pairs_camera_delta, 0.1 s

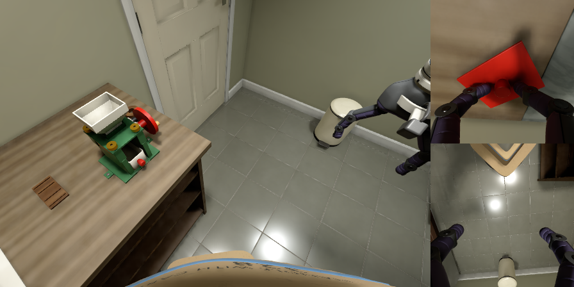R 300 11 384, 0 60 80, -72 -56 42, 104, tips 0 -61 146, 0 60 147. L -741 140 572, -25 48 84, -43 72 -54, 30, tips 0 24 146, 0 -23 146. Base. Camera 572, 0 -60 -80

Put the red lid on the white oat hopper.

R: position x=+0 y=+0 z=+0 rotation rx=+0.0 ry=+0.0 rz=+0.0 grip=+1 thumb thumb_x=+0 thumb_y=+0 thumb_z=+0 index index_x=+0 index_y=+0 index_z=+0 | L: position x=+0 y=+0 z=+0 rotation rx=+0.1 ry=-0.1 rz=+0.1 grip=-6 thumb thumb_x=+0 thumb_y=-5 thumb_z=+0 index index_x=+0 index_y=+5 index_z=+0 | base forward=+0 left=+0 turn_left=+0.0
